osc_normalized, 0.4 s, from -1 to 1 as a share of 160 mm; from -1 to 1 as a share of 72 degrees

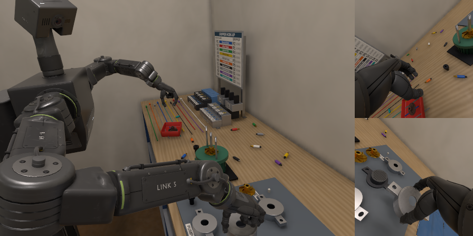R 491 -411 132, 0 0 -100, 100 1 0, 68, tips 12 -2 105, 20 79 105, 5 80 105, -8 35 47, -18 36 43. L 452 271 240, 0 0 -100, -100 0 0, 32, tips 12 -17 104, 20 -61 105, 5 -62 105, -8 -34 56, -18 -33 50. Base. Camera 285 -818 604, 17 91 -37, 97 -22 -9

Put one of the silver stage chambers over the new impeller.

[0.035, 0.220, 0.197, 0.000, 0.000, 0.000, -0.33, 0.000, 0.000, 0.000, 0.000, 0.000, 0.000, 0.000, 0.000, 0.000, 0.000, 0.000, 0.000, 0.000, 0.000, 0.000, 0.000, 0.000, 0.000, 0.000, 0.000, 0.000, 0.21, 0.000, 0.000, 0.000, 0.000, 0.000, 0.000, 0.000, 0.000, 0.000, 0.000, 0.000, 0.000, 0.000, 0.000, 0.000, 0.000, 0.000, 0.000]
